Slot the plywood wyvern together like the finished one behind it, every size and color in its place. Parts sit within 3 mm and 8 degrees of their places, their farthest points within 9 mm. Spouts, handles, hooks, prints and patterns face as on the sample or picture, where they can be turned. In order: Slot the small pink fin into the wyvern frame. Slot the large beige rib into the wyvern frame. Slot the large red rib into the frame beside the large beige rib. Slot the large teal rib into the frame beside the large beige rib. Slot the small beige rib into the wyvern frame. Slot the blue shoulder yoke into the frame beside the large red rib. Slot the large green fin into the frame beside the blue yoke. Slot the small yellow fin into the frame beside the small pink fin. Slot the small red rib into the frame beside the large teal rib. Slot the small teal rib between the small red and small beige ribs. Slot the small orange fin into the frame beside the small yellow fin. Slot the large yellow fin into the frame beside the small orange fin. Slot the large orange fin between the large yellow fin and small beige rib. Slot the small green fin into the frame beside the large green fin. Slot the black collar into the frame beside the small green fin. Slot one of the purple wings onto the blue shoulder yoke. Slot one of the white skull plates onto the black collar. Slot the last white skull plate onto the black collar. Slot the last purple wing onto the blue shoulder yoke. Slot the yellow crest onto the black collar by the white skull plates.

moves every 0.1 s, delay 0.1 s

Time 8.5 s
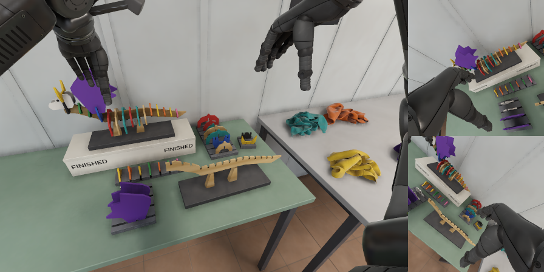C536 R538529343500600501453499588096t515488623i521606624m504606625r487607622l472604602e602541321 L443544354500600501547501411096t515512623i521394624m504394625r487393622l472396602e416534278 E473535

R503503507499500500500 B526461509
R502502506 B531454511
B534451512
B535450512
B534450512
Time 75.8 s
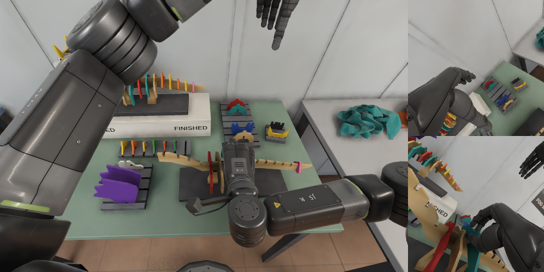C548 R517611330503577564502436577021t517531624i524567626m506567625r490541563l479539558e593582287 L540540363500600500477500403096t515512623i521394624m504394625r487393622l472396602e467530322 E514546

R498497499500511508500t494486500m500502500r500500502
R498496499500510508500t497493500m500497500r500500502e487509503
R497494499501508506500t501504500r500500502
R498491500501504503500t503507500
R499487500t503505500i500497500m500497500
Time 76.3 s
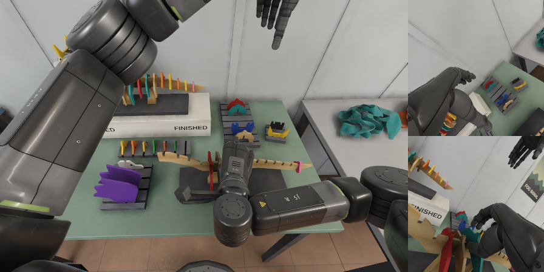C548 R516609330503577564521437575030t513522624i524567625m506567625r490540566l479539559e587586288 L540540363500600500477500403096t515512623i521394624m504394625r487393622l472396602e467529322 E514546

R500486499500498500500t502507500i500495500m500495500
R500488499499496499500t501504500i500495500m500495500
R500491499497490497500t500504500i500496500m500495500
R500494500496485495500t500504500e523480496
R501495500496483494500t500504500
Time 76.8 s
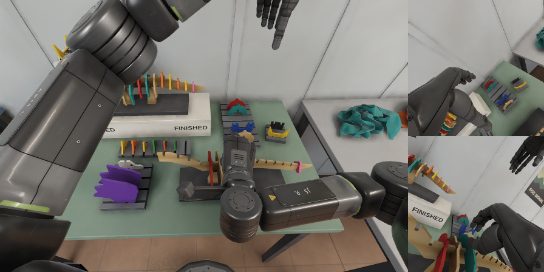C548 R516604330498579561509439579018t515529624i524561625m506561625r490540566l479539559e593580288 L540540363500600500477500403096t515512623i521394624m504394625r487393622l472396602e467529322 E514546

R501496500496483494500t500504500i500499500
R501496500496483495500t500502499i500498499m500498499
R500496499496483495500t501507498i499495499m500496498r500500498l500500498
R500496499496483495500t500501500i500500501m500501500r500499500l500500501e522475490
R500495500496483495500i500501501m500502501l500500501
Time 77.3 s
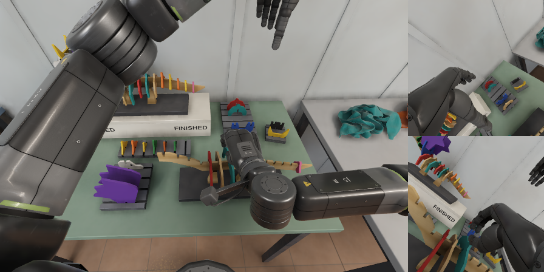C548 R516603330489584553478446581008t516535623i523558625m506558624r490540565l479539558e606569283 L540540363500600500477500403096t515512623i521394624m504394625r487393622l472396602e466529322 E514546

R501495500496484495500r500500501l500500501
R501496500496484495500
R500496500495483495500
R500496500495483495500
R500496499496483495500
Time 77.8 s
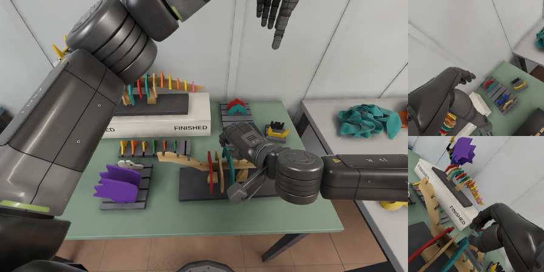C548 R516601330483589542449456574012t515533624i523560626m506561625r490540566l479539560e614557278 L540540363500600500477500403096t515512623i521394624m504394625r487393622l472396602e466529322 E514546

R500496499496484495500e506470494
R500496499496483495500
R501496500496483494500
R501498499495483494500
R500498498495483495500
